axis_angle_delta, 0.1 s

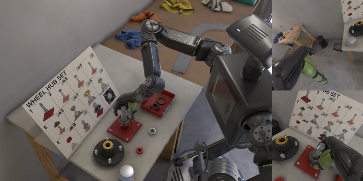R 478 -93 86, 18 25 -95, 82 -57 1, 39, tips 15 10 124, 15 84 125, 6 44 76, -10 41 65, -21 39 59. L 401 362 224, 0 0 -100, -100 0 0, 96, tips 15 12 123, 21 -106 124, 4 -106 125, -13 -107 122, -28 -104 102. Base. Camera 539 612 989, -11 -68 -72, -99 16 0

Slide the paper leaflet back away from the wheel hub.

right position: -0.4 -2.3 1.8; rotation: 0.95 0.13 -0.27 3.7; gripper: 3.9; thumb: 0.0 0.0 0.0; index: 0.0 0.0 0.0; middle: 0.0 0.0 -0.1; ring: 0.0 -0.1 0.1; little: 0.0 0.0 0.0
left position: 0.0 0.0 0.0; rotation: 0.62 -0.78 -0.02 0.1
base: 0.0 0.0 0.0
